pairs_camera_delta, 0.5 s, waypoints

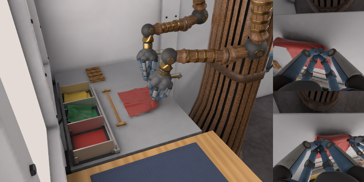R 65 -88 1463, -1 95 30, -41 27 -87, 0, tips 0 -7 180, 13 -2 183, 0 10 184, -11 1 184. L 107 36 1313, -18 72 67, 89 41 -20, 0, tips 0 11 180, 9 0 180, 0 -9 182, -12 -1 180. Base. Camera 794, -2 -84 -54

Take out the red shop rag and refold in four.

R: position x=+51 y=+25 z=+40 rotation rx=+3.4 ry=+1.8 rz=-4.2 thumb thumb_x=+0 thumb_y=+15 thumb_z=-9 index index_x=-27 index_y=+2 index_z=-16 middle middle_x=-1 middle_y=-28 middle_z=-15 ring ring_x=+30 ring_y=-1 ring_z=-16 | L: position x=+44 y=+13 z=+28 rotation rx=+0.4 ry=+3.7 rz=-5.0 grip=-1 thumb thumb_x=+0 thumb_y=-15 thumb_z=-9 index index_x=-22 index_y=+0 index_z=-14 middle middle_x=+1 middle_y=+23 middle_z=-15 ring ring_x=+21 ring_y=+1 ring_z=-13 | base forward=+0 left=+0 turn_left=+0.0
